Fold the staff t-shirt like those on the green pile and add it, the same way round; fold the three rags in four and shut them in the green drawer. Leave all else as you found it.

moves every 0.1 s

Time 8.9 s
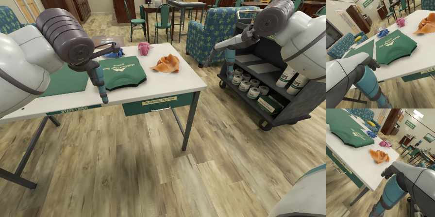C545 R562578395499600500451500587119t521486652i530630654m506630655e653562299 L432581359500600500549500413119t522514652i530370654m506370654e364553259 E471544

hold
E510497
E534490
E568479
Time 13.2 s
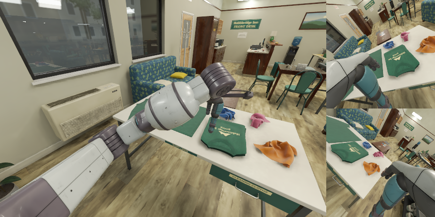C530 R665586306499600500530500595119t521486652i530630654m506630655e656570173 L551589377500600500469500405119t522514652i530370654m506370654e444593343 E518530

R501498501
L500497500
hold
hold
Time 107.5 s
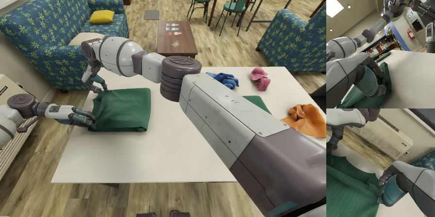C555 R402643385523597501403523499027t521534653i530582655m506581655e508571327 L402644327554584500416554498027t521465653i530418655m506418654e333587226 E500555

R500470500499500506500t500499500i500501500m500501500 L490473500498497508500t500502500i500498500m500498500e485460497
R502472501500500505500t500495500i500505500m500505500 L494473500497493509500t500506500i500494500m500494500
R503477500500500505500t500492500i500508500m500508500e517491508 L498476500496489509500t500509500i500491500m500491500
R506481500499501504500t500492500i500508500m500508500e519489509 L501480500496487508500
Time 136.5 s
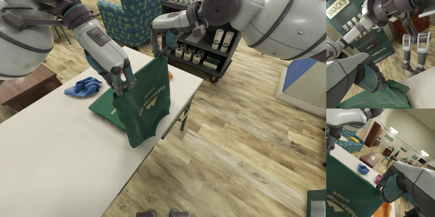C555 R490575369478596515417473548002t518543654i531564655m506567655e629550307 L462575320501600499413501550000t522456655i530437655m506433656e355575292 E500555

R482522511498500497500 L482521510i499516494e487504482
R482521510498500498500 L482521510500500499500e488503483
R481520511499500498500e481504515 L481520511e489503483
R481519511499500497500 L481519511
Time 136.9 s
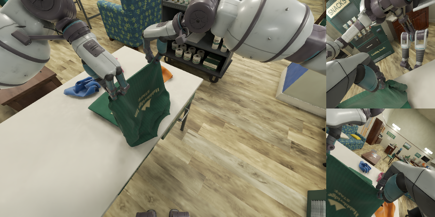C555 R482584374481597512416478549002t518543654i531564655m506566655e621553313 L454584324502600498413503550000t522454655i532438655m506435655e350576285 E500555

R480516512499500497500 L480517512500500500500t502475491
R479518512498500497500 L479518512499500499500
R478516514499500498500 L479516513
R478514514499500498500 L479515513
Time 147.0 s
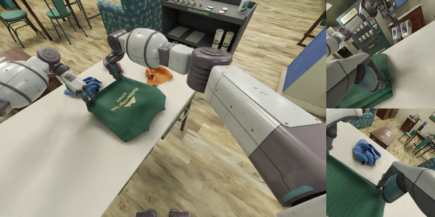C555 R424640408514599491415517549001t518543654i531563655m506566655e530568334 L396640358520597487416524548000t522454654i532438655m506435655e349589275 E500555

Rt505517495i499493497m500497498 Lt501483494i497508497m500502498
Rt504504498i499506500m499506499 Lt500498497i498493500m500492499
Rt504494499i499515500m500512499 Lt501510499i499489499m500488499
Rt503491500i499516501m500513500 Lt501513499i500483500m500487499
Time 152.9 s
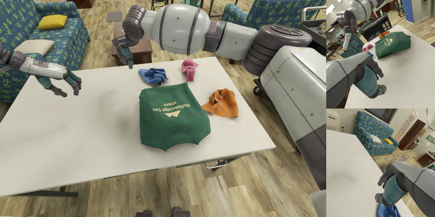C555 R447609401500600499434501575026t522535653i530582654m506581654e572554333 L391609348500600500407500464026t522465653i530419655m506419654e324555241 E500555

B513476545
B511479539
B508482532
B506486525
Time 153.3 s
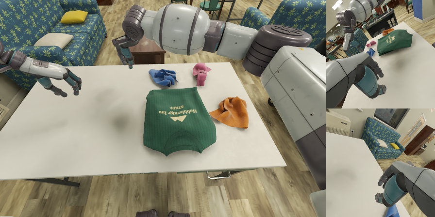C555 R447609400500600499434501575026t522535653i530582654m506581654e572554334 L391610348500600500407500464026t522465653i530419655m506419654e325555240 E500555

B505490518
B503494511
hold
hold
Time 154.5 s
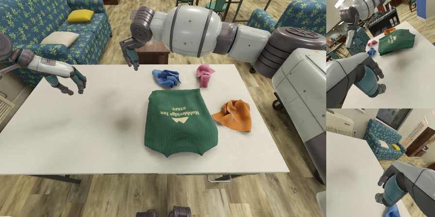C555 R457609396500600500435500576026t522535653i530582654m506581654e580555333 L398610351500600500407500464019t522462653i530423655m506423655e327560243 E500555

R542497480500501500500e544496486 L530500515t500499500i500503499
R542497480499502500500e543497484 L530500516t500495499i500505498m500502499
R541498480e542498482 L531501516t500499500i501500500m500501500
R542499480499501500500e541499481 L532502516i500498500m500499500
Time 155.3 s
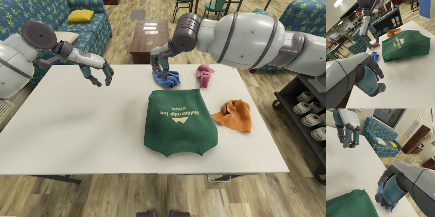C555 R494607379499600500438500578026t522535653i530582654m506581654e616553317 L426610365500600499407500464016t522460653i530424655m506424654e339577267 E500555

R542499482500501499500e536496473 L537502518
R543500483500501499500e535497471 L538503518
R543500483499502500500e535497469 L538502519
R543499484e534496467 L540501519501500500500
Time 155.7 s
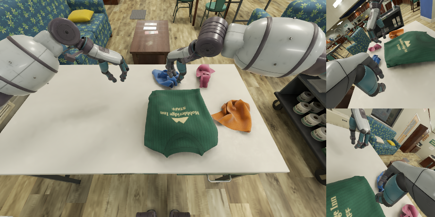C555 R512607371500600500440500580026t522535653i530582654m506581654e632551304 L442611373500600499406500465016t522460653i530424655m506423654e349583280 E500555

R543500485499502500500e532496466 L541503520
R542499487e529495466 L542503520
R541500488e527495466 L542503520
R540500490500501500500e525495466 L541504520
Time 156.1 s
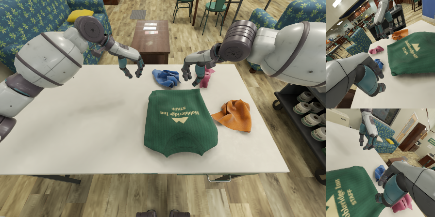C555 R528607366500600500441500581026t522535653i530582654m506581654e645550289 L458613381500600499406500465016t522460653i530424655m506423654e362587294 E500555

R538501491500502500500e521496468 L541504520
R536501491499502500500e519496469 L541505519
R536501492499502499500e517496470 L541507519
R535502493500502499500e516496470 L541510519501499500500
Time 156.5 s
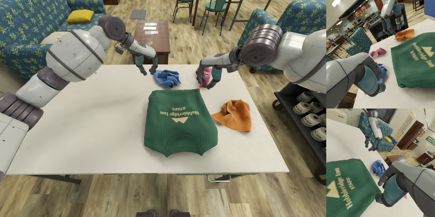C555 R546608362500600500444500583026t522535653i530582654m506581654e654548275 L478616391500600499406499465016t522460653i530424655m506423654e376590305 E500555

R533502494500502500500e515496471 L541512519
R532503494e513497472 L540513519501499500500
R531503494500502500500e511496474 L539515519
R529502495500502500500 L539513519
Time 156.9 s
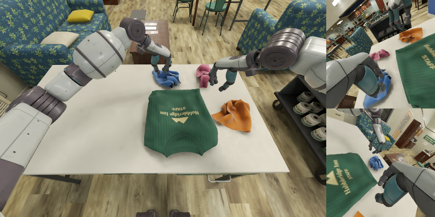C555 R560608360500600500446500584026t522535653i530582654m506581654e660546262 L495621399500600499407499464016t522460653i530424655m506423654e391591314 E500555

R528504495 L539517518501499500500
R527504496500502500500 L539516519
R527505497 L539518518
R525505498499502500500 L539518517
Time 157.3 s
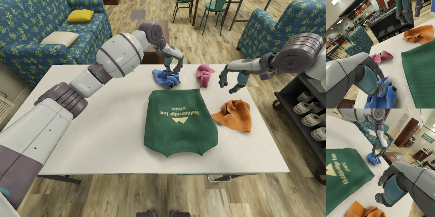C555 R571610358500600500448500585026t522535653i530582654m506581654e663545253 L512628407500600499407499463016t522460653i530424655m506423654e408593320 E500555

R522504498 L535516516501499500500e534498510
R519504499500501500500 L529514514
R513502499 L521510511
R509502499 L514509507
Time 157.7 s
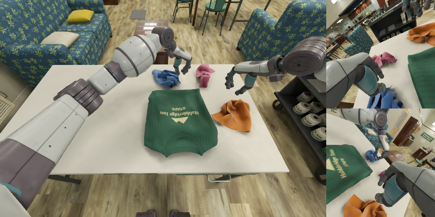C555 R578612358499600500449500586026t522535653i530582654m506581654e665545247 L523634412499600499407499462016t522460653i530424655m506423654e422593324 E500555

R504501500500501499500 L507504505
L502501502
R499500501500500500500
hold
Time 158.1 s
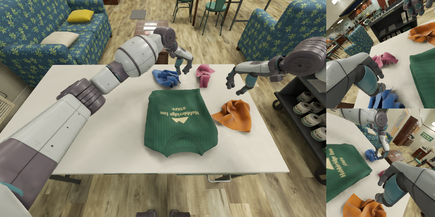C555 R579612358500600500449500586026t522535653i530582654m506581654e665545247 L525635413500600500407500462016t522460653i530424655m506423654e424593325 E500555

hold
L502500496502498501500t500499500i500502500m500501500
L504501492503496502500t500498500
L506502488506494503500t500493498i500505498m500502499
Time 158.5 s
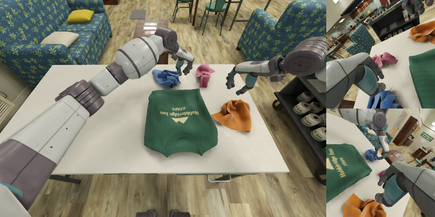C555 R579612358500600500449500586026t522535653i530582654m506581654e665545247 L526635411497600503409499459014t522459653i530425655m506424654e423593324 E500555

L507502486508493505500t499500500i500501500m500500501
L507503486509492505500i500499500m500501500
L507505487509491505500t500503501
L505507488509491505500
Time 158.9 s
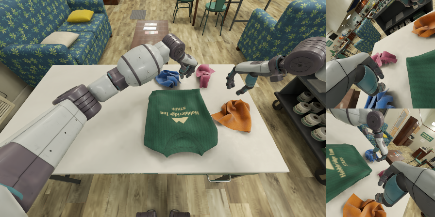C555 R579612358500600500449500586026t522535653i530582654m506581654e665545247 L528636406489598516415499447013t521459653i530425654m506425654e419597322 E500555

L504507490509492506500
L503507493509492506500
L503508494509492505500
L502510497507493504500e504505498
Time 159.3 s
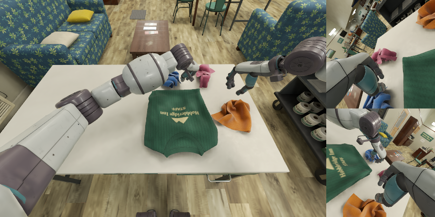C555 R579612358500600500449500586026t522535653i530582654m506581654e665545247 L529640403479594526422500437013t522459653i530425654m506425654e420600320 E500555

L500512499505495503500
R500500500 L498513502
L496515502
L494514504
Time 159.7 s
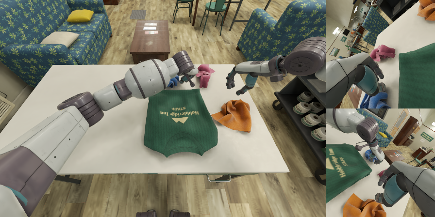C555 R579612358500600500449500586026t522535653i530582654m506581654e665545247 L528645404476593528424500435013t522459653i530425654m506425654e421602318 E500555

L493513505
L493511506
L494508507
L495505506
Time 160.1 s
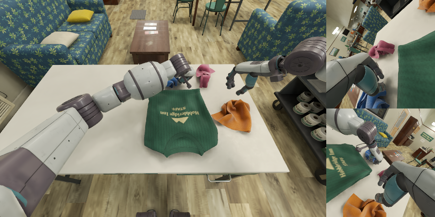C555 R579612358500600500449500586026t522535653i530582654m506581654e665545247 L525649407476593528424500435013t522459653i530425654m506425654e420603317 E500555

L496503505
hold
hold
hold
L499499501t500497500i500503500m500503500
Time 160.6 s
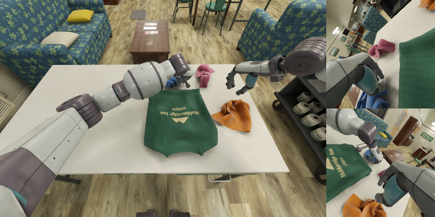C555 R579612358500600500449500586026t522535653i530582654m506581654e665545247 L524650407476593528424500435013t522459653i530425654m506425654e419603317 E500555

L499499502t500496500i500504500m500504500
L499499502t500496500i500504500m500504500
Lt500496500i500504500m500505500
Lt500496500i500504500m500505500
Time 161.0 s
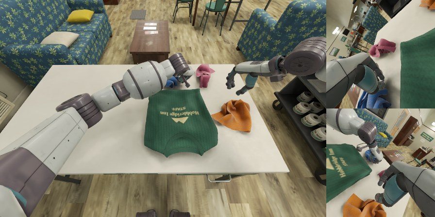C555 R579612358500600500449500586026t522535653i530582654m506581654e665545247 L524650408476593528424500435003t522454653i530430655m506431654e419603317 E500555

Li500505500m500505500
Lt500496500i500505500m500505500
Lt500496500i500505500m500505500
Li500506500m500505500
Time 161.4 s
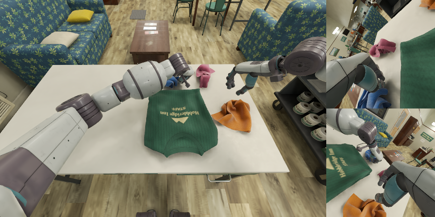C555 R579612358500600500449500586026t522535653i530582654m506581654e665545247 L524650408476593528424500435000t522451654i530435655m506437655e419603317 E500555

Lt500495500i500506499
Lt500494500
Lt500495499i500502499
Lt500491497i499507498m500504498
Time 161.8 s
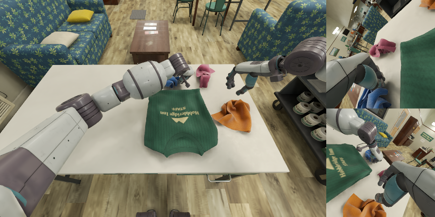C555 R579612358500600500449500586026t522535653i530582654m506581654e665545247 L524650408476593528424500435000t521451655i530436655m505437656e419603317 E500555

L500497500t501486495i499511496m501506497
L499489501t501482494i499513496m501507497
L497480502
L495471502
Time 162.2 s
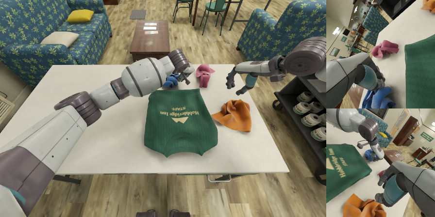C555 R579612358500600500449500586026t522535653i530582654m506581654e665545247 L523644408476593528424501435000t521450654i530438655m506438655e419602318 E500555

L494465502e493483509
L493461502e492480510
L492462501
L490463501
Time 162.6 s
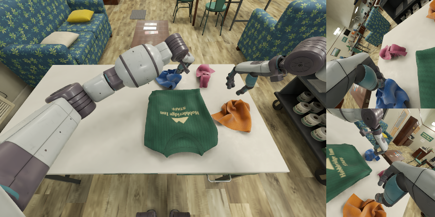C555 R579612358500600500449500586026t522535653i530582654m506581654e665545247 L520627409477593529424501435000t521450654i530438655m506438655e415594322 E500555

L490464501499500500500
L488463501498500499500
L488464500498500499500
L486464501498500499500e490481506
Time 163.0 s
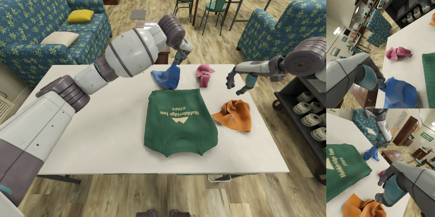C555 R579612358500600500449500586026t522535653i530582654m506581654e665545247 L515612409478594527424501435000t521450654i530438655m506438655e411588324 E500555

L485464500498500499500e489480505
L484464500498500499500e489482504
L484466500497500499500e490484503
L482467501497500499500e489484503
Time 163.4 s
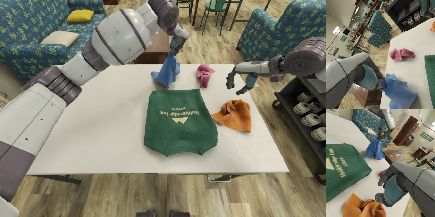C555 R579612358500600500449500586026t522535653i530582654m506581654e665545247 L508597409479595524424500435000t521450654i530438655m506438655e407580326 E500555

L481465501498500498500e488483502
L480467500498500498500
L478468500498500499500
L476470500498500499500
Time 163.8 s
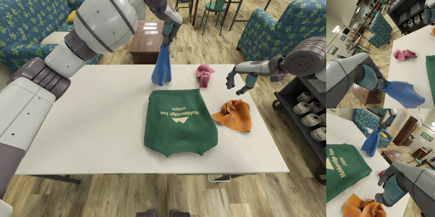C555 R579612358500600500449500586026t522535653i530582654m506581654e665545247 L499583409482596522424500436000t521450654i530438655m506438655e401574326 E500555

L475470501498500499500
L474472500498499499500
L473474500498499499500
L471475499498500499500
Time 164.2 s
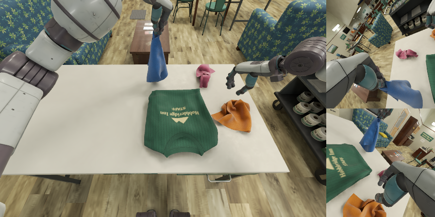C555 R579612358500600500449500586026t522535653i530582654m506581654e665545247 L488571409484597519424500435000t521450654i530438655m506438655e395568325 E500555

L469476498498500499500
L468478497498500499500
L468479497498500499500e480488492
L467480497498500499500e480488492
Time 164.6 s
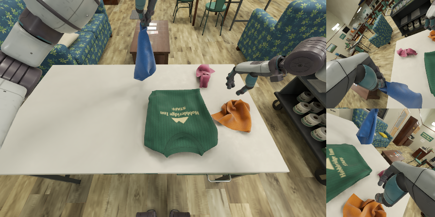C555 R579612358500600500449500586026t522535653i530582654m506581654e665545247 L474562408485597517424500435000t521450654i530438655m506438655e387564322 E500555

L466480497499500499500e480490491
L466484497499500499500
L466484496498500499500
L465486496498500499500
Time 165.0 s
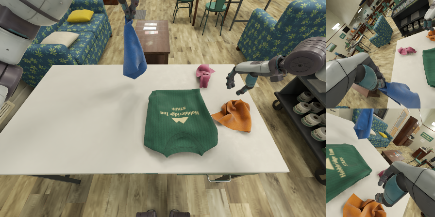C555 R579612358500600500449500586026t522535653i530582654m506581654e665545247 L459554406487598515424500435000t521450654i530438655m506438655e378561318 E500555

L465487496
L468489496499500499500
L473491497
L480494498499500500500
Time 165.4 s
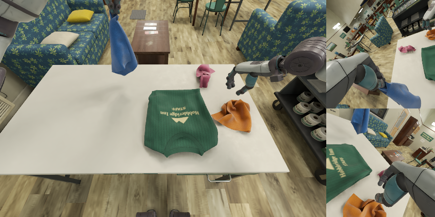C555 R579612358500600500449500586026t522535653i530582654m506581654e665545247 L447550404489598514424501435000t521450654i530438655m506438655e371559313 E500555

L487497498
hold
L499499500
hold
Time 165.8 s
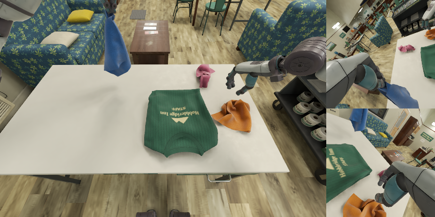C555 R579612358500600500449500586026t522535653i530582654m506581654e665545247 L444549404488598514424500435000t521450654i530438655m506438655e370559312 E500555

hold
hold
hold
hold
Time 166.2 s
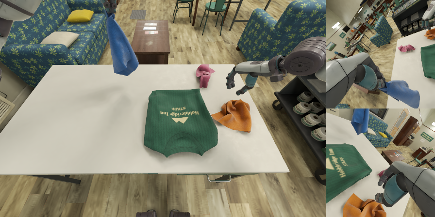C555 R579612358500600500449500586026t522535653i530582654m506581654e665545247 L444549404488598514424500435000t521450654i530438655m506438655e370559312 E500555

hold
hold
hold
hold
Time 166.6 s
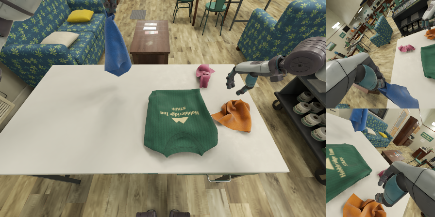C555 R579612358500600500449500586026t522535653i530582654m506581654e665545247 L444549404488598514424500435000t521450654i530438655m506438655e370559312 E500555

hold
L494507500499500499500
L487514500498501499500
L479522500498502498500
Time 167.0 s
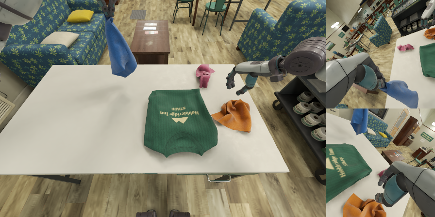C555 R579612358500600500449500586026t522535653i530582654m506581654e665545247 L441553404489599512423500436000t521450654i530438655m506438655e368560310 E500555

L476526501497503498500
L474529501497504498500e485512484
L474528500497504497500
L474529500497503497500
